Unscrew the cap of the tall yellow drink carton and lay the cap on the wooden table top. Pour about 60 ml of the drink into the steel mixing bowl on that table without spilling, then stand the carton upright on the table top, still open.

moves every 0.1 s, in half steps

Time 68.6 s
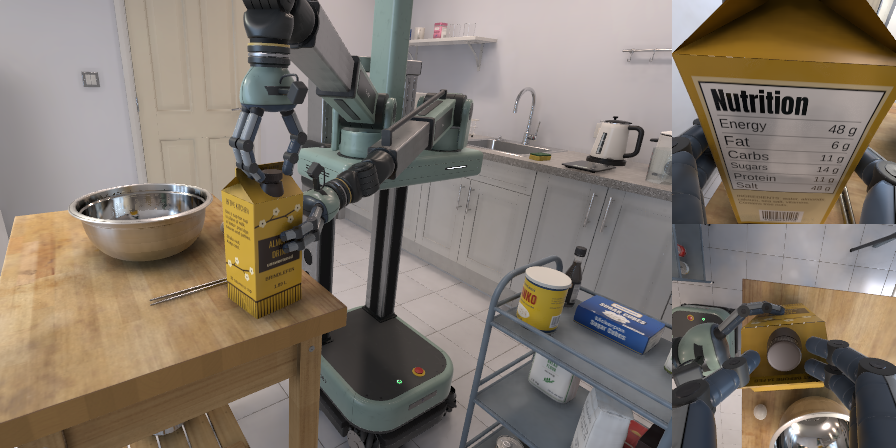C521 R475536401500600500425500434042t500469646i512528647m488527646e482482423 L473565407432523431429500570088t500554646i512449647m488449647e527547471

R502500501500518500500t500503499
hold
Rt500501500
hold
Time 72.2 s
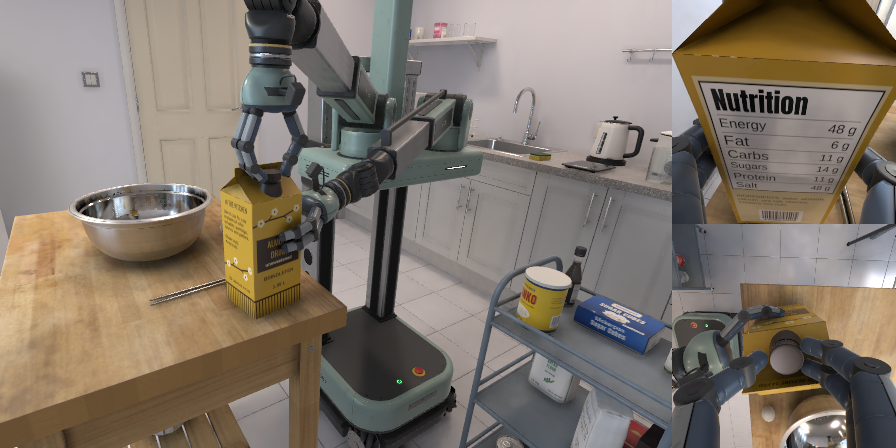C521 R475536400500600500422500438027t500478645i512521647m488522647e483482423 L473565407431523431429500571088t500554646i512449647m488449647e527547471

R502498501500496500500t500502500i500499500m500500499
R502498501500484500500t500507497i500496498m500494497
R502498501500470500500t500521490i500485493m500483493
R502498501500458500500t500532482i500475488m500474488
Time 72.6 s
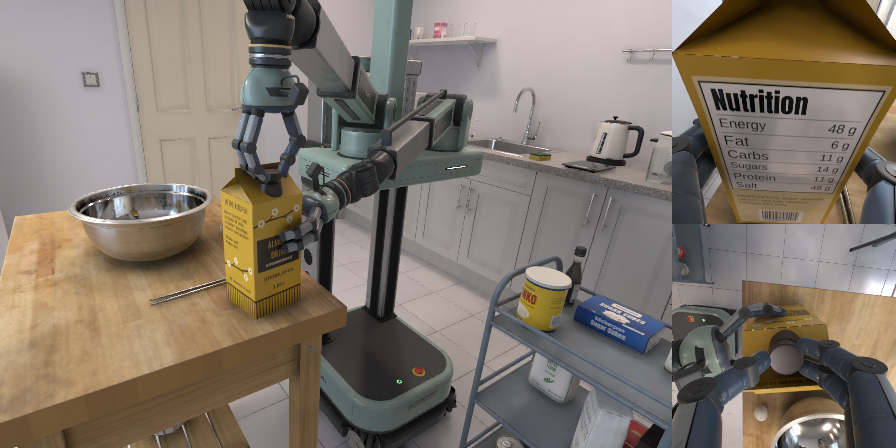C521 R475536400500600500428500430023t500480644i512520646m488520646e483482423 L473565407431523431429500570088t500554646i512449647m488449647e527547471

R502496501500454500500
R499496502500452500500t500532483i500474489m500473489
R500496500500454500500i500473489
R498496499499464502500
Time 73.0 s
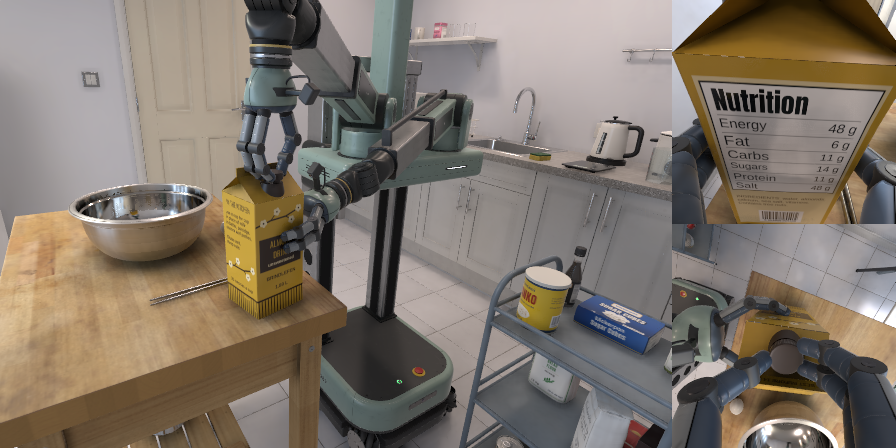C521 R476536400501600500448501415022t500480644i512520646m488519646e483483423 L474565407432523430428500570088t500554646i512449647m488449647e527547471

hold
hold
Rt500532483i500472488m500477490
hold
